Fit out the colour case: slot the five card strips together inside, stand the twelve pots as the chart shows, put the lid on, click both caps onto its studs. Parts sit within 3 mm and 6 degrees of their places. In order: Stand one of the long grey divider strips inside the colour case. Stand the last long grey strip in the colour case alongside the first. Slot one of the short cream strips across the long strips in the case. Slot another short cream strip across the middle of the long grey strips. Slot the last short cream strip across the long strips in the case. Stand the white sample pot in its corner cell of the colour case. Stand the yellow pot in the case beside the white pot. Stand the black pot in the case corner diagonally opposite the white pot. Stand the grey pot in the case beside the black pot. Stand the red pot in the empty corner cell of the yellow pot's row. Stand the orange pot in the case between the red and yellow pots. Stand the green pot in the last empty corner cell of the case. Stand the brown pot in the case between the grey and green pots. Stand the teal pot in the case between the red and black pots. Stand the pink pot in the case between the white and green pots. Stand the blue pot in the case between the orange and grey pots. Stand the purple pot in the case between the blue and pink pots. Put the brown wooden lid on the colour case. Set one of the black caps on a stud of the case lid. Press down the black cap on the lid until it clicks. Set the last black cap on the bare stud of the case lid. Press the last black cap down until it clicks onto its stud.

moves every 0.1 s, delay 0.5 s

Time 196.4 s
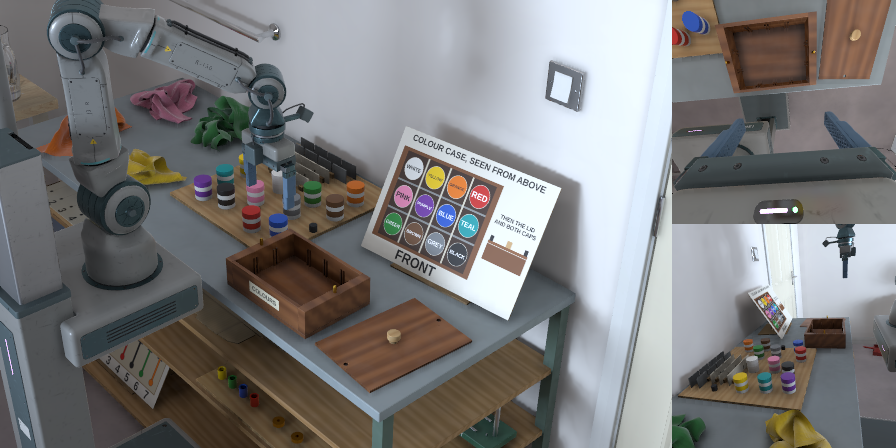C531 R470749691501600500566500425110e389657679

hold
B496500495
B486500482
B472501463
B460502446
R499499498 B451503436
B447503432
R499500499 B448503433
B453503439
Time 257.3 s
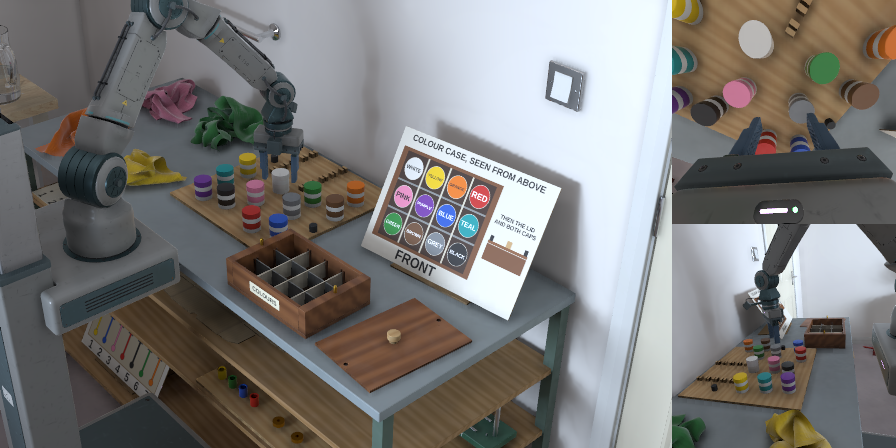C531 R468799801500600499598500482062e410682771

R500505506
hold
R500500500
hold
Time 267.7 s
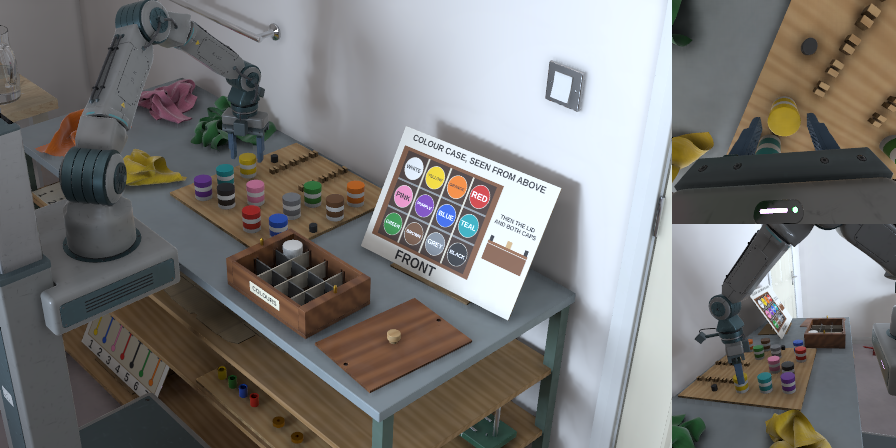C531 R444811843500600500596500473062e396699792

R502465496
R504454489e493475482
R508456477e494471477
R512466464e499471474
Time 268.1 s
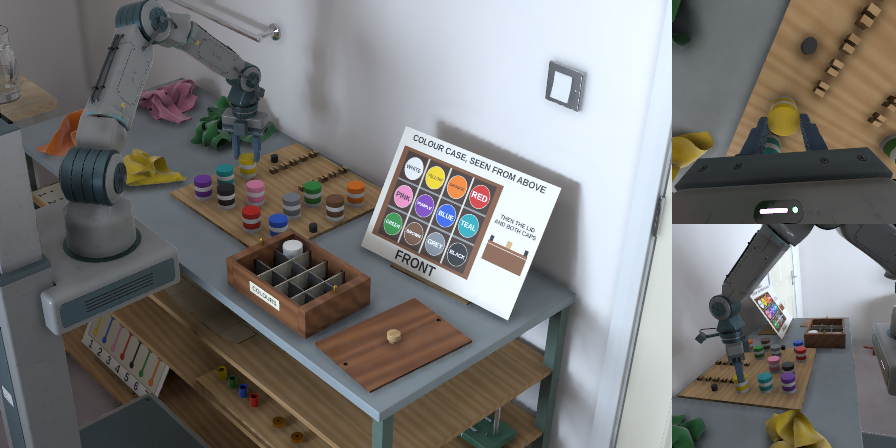C531 R444811843500600500596500473043e396699792

R517479454e505474473
R519490449e508479475
R519497448e509483477
R519500447e510485478
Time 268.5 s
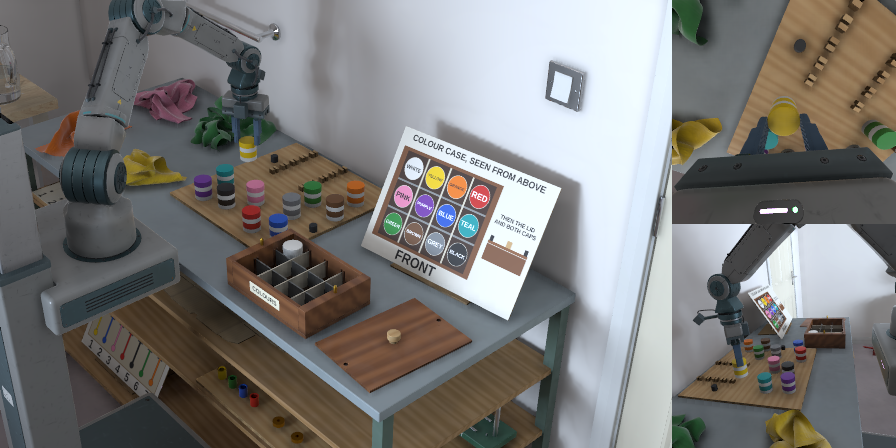C531 R445795840500600500596500473043e394692787

R520500447e511486478
R520500447e512488479
R519500447e512490479
R518500447e512491479
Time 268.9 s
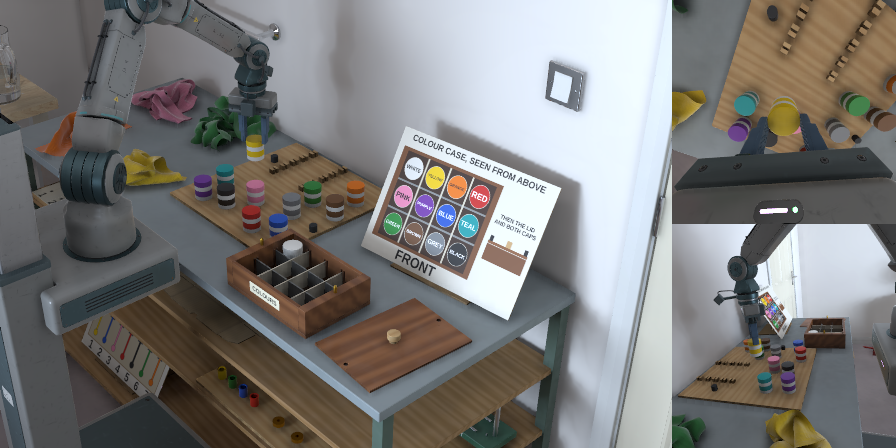C531 R453787818500600500596500473043e396679773

R519500448500500500500e513492480
R519500448e514494481
R520500448e514495481
R519500447e514496482
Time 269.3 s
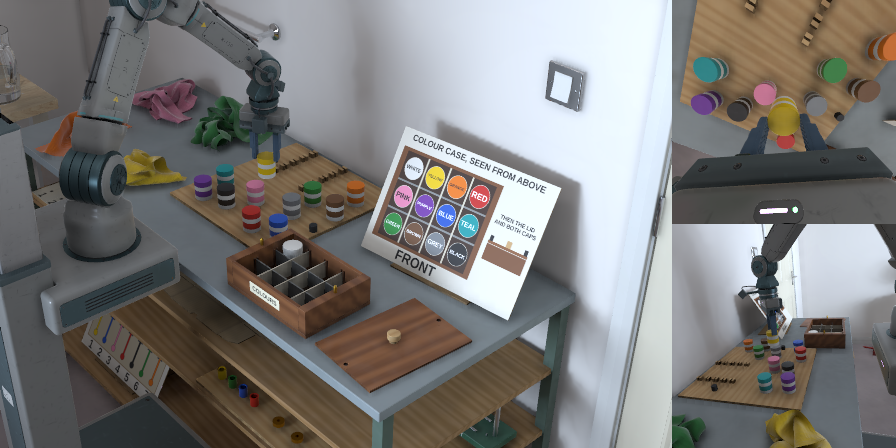C531 R462787795500600500596500473043e401673764

R519499447e515497482
R519500448e516499483
R519500448e517500483
R519500448e518501483
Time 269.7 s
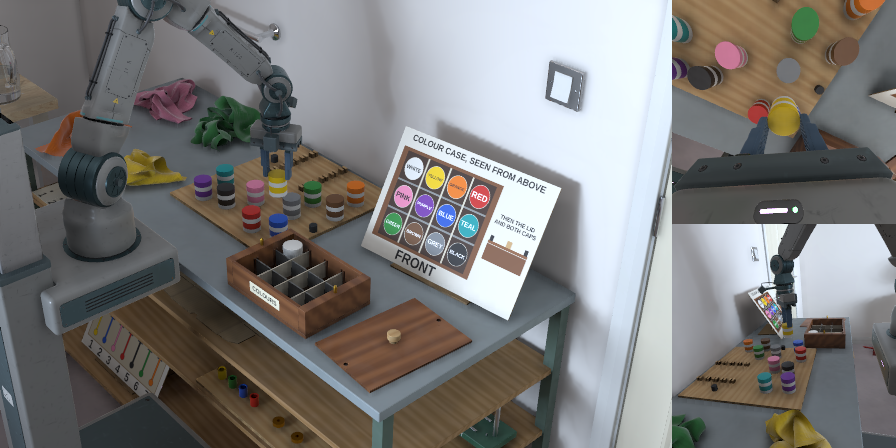C531 R469788776500600500596500473043e405671757

R519500448e519503484
R519502448e520505484
R516506457e520507487
R510513472
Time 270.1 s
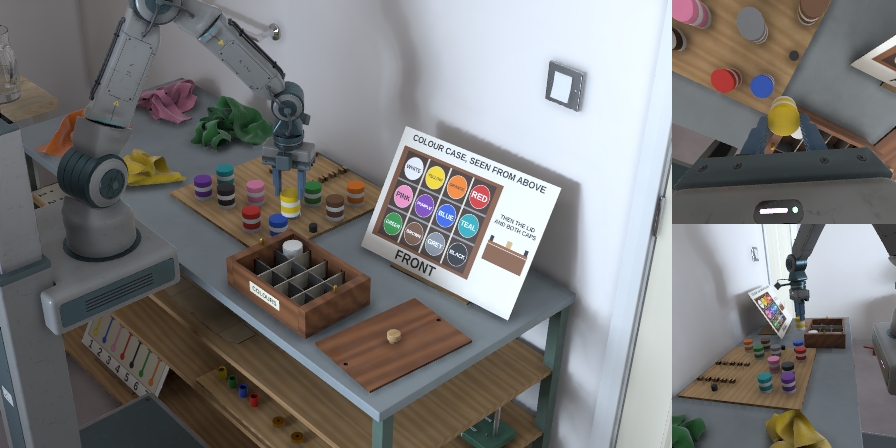C531 R478788751500600500596500473043e413670748

R505514487
R502508496500500500500
hold
hold
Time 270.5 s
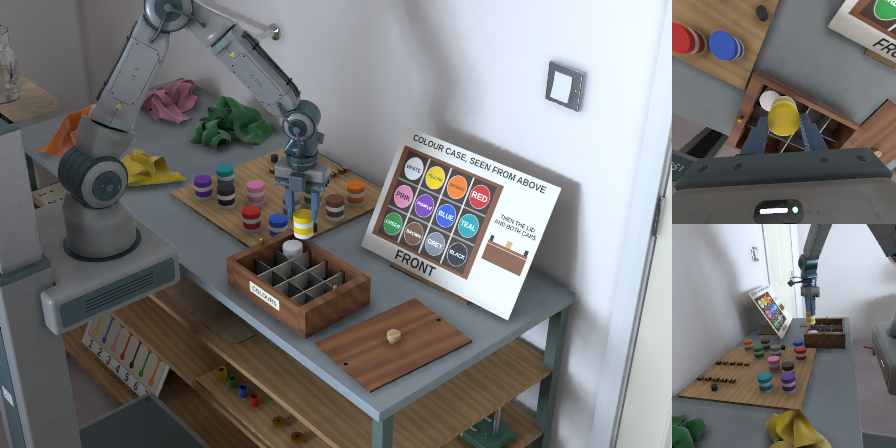C531 R486789730500600500596500473043e422671741

hold
R500507500
R500515500
R500522500
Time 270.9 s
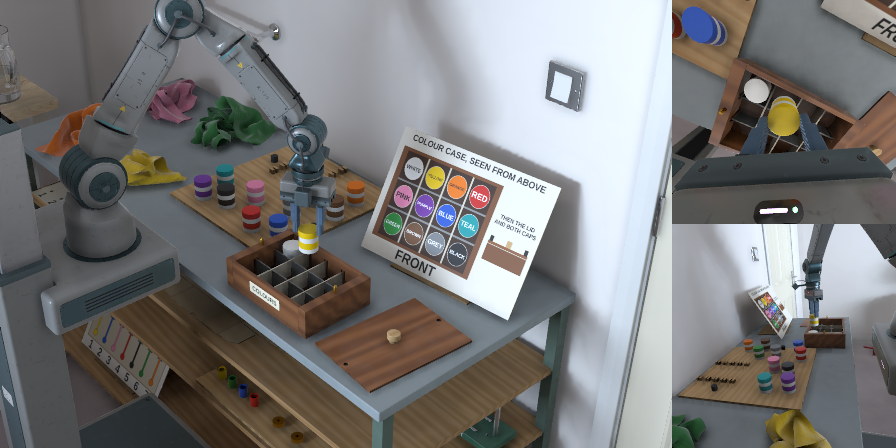C531 R488793726500600500596500473043e425673740

R500524500
R500525500
R500524500
R500519500
R499514500
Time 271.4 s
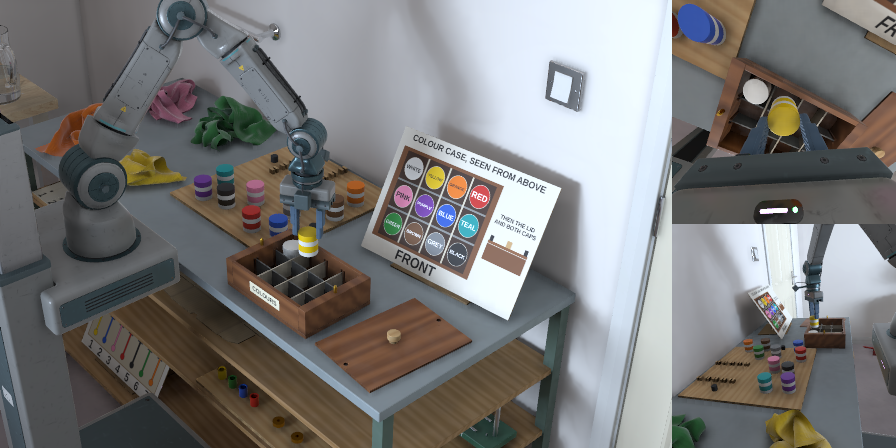C531 R488796726500600500596500473043e427675740

R499507500
hold
hold
R500499500500500500510
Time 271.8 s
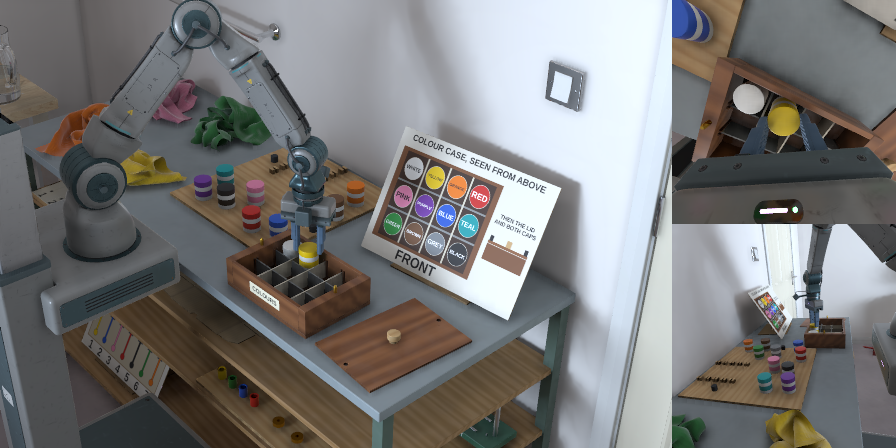C531 R488806726500600500596500473043e434679741

R500500500500500500505
hold
R500500500
R500497500
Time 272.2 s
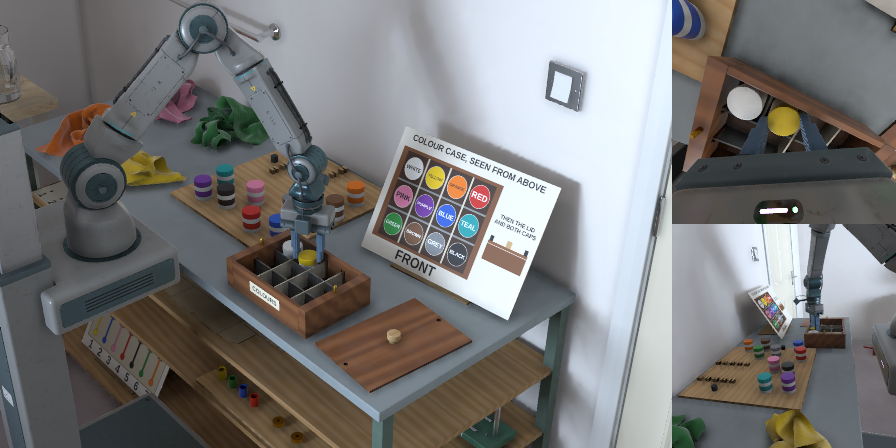C531 R488810726500600500596500473043e436681741

R500486501
R497476504e482488505
R488475518500499500500
R478480534500498500514
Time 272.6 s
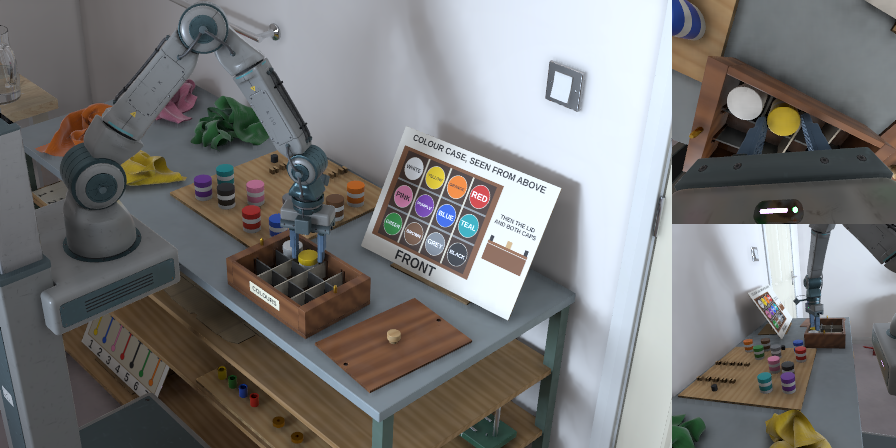C531 R488810726500600500596500473048e436681741

R472489542500497500500
R470496544500496500500
R470499545500496500500
R470500546500496500500
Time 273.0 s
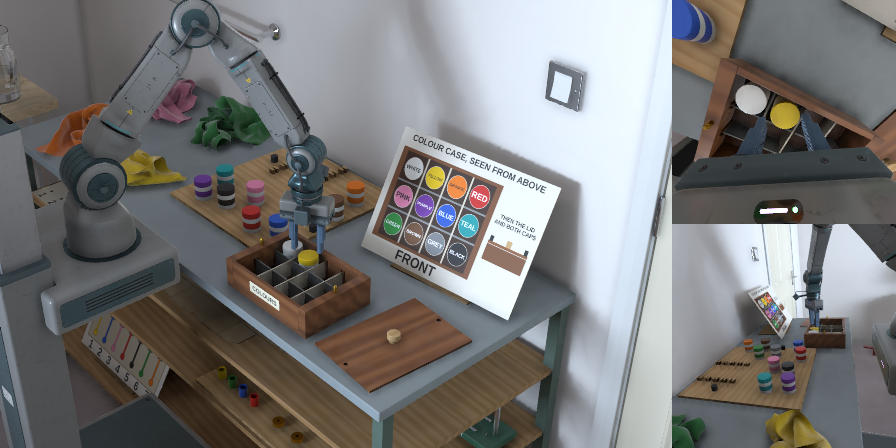C531 R487803727500600500596500473048e432678741

R469500546500496500500e476497518
R470500545500495500500
R470500545500496501500
R470500545500496501500
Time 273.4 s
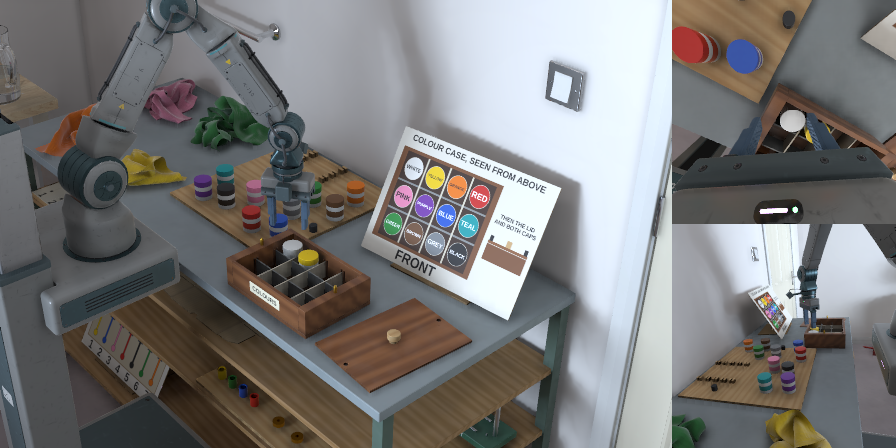C531 R473799748500600500598500478062e417672748

R470500545500496500500
R470500545500496500500
R470500545500496500500e478503516
R470500545500496500500e478505517
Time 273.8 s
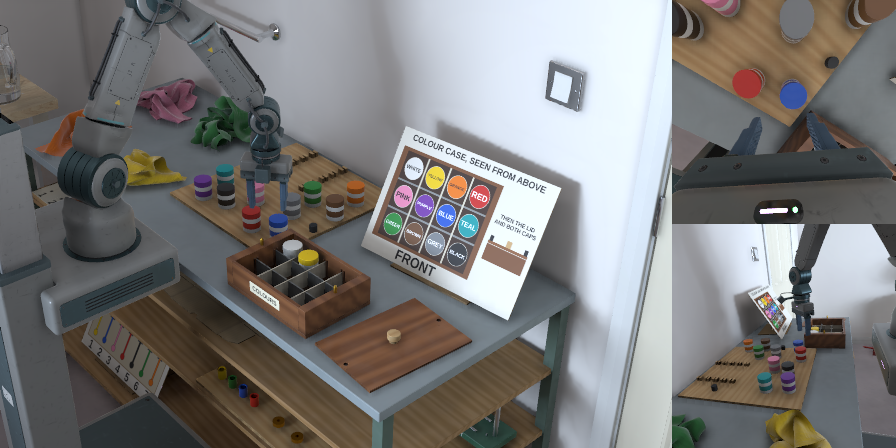C531 R460799767500600500599500484062e407671755

R470502545501496500500e480506517
R472504542501496500500
R479509533
R486512521
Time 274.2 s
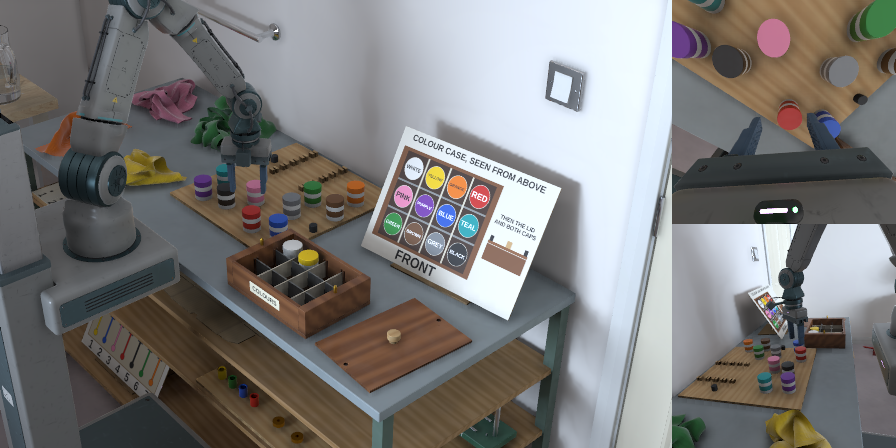C531 R447799786500600499600500490062e398671761

R494509510
hold
hold
hold
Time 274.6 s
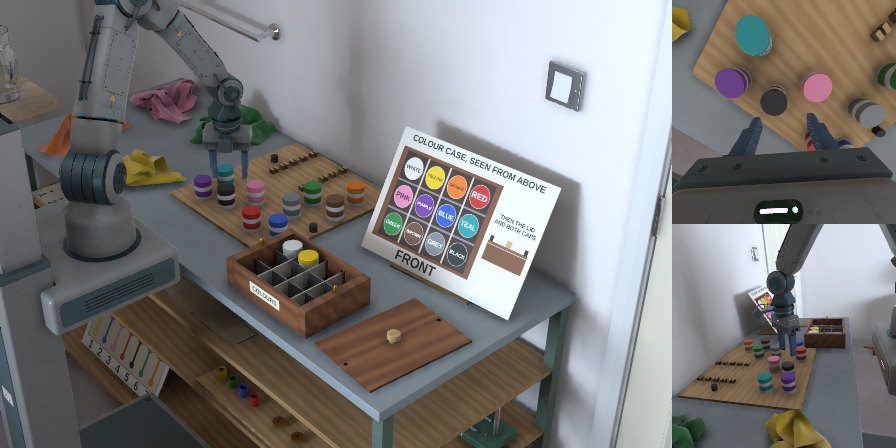C531 R435801803501600500600499495062e391674769

hold
hold
R500508499
R501517499
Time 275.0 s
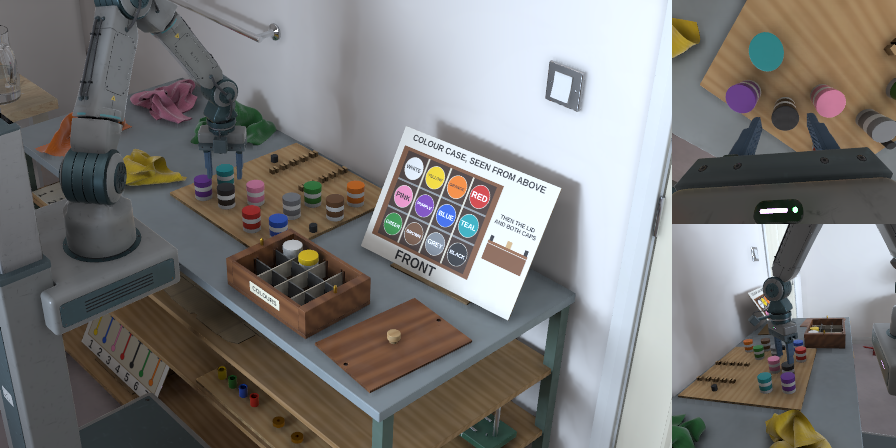C531 R434803806500600500600500495062e391676771

R501519499
R500514500
R500507499
R500503500
hold
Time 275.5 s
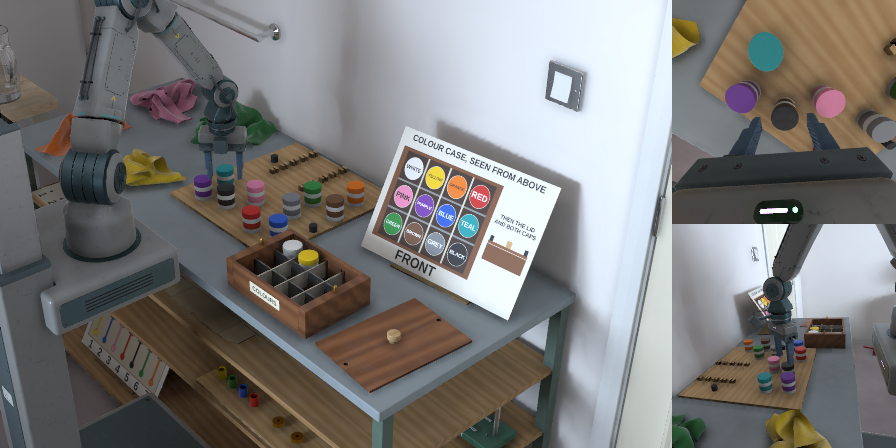C531 R434805806500600500600500495062e392677773

R500500500500500500476
hold
hold
hold
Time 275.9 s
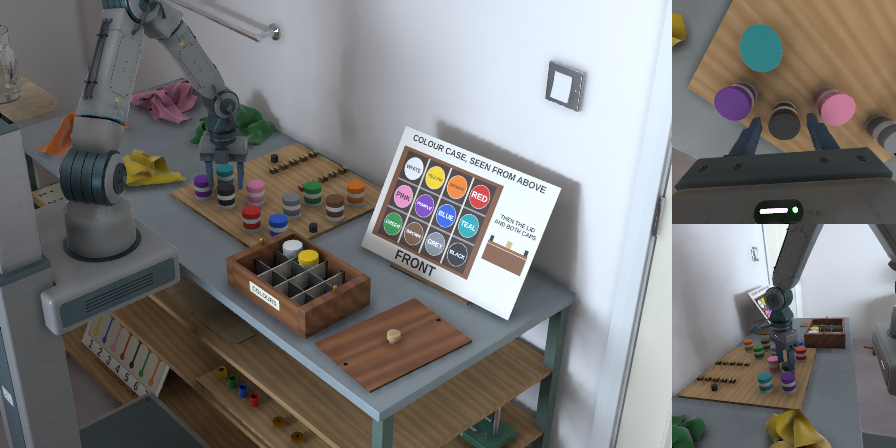C531 R434811805500600500600500495062e394679775

R500497500
R500485500500500500494
R500471498
R503458492
